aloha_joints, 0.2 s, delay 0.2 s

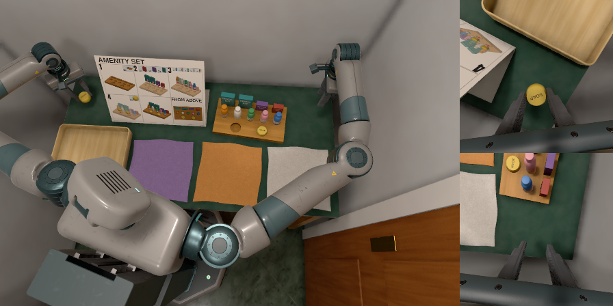R joints 93 42 -85 64 -91 97 -82, 738 -404 168, 0 0 -100, 97 24 0, 44. L joints 74 87 -75 115 -91 89 -100, 443 538 98, 1 0 -100, -79 61 -1, 44. Torso joints 631. Base. Camera 57 -270 1161, 32 12 -94, 35 -94 0
[1.299, 1.520, -1.308, 2.010, -1.594, 1.557, -1.743, 0.34, 1.624, 0.729, -1.484, 1.114, -1.592, 1.690, -1.430, 0.34, 0.631, 0.000, 0.000, 0.000]

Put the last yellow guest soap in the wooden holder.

[1.299, 1.589, -1.268, 2.308, -1.548, 1.586, -1.590, 0.32, 1.623, 0.727, -1.485, 1.110, -1.592, 1.689, -1.432, 0.34, 0.631, 0.000, 0.000, 0.000]
